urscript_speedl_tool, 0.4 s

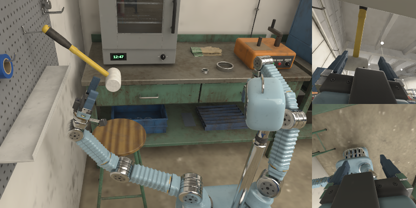R 571 731 1179, 0 100 0, 99 0 12, 94. L -208 465 798, 43 -90 5, 11 0 -99, 94. Camera 1571, 2 55 83, 100 -4 0

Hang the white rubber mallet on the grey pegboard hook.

speedl(in_tool([0.000, 0.000, 0.000, 0.00, 0.00, 0.00]), a=5) # right
rq_move(0) # right
speedl(in_tool([-0.035, 0.205, -0.026, 0.00, 0.00, 0.00]), a=5) # left
rq_move(1) # left
